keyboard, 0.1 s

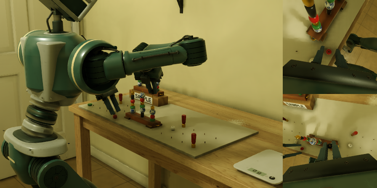R 47 417 1585, 22 86 45, 91 -1 -42, 15. L -125 539 1683, 42 87 -26, -52 0 -85, 36. Base. Camera 590, 0 26 96, 100 1 0

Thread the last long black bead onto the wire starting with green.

R> a1 f3 x4 L> d1 f3
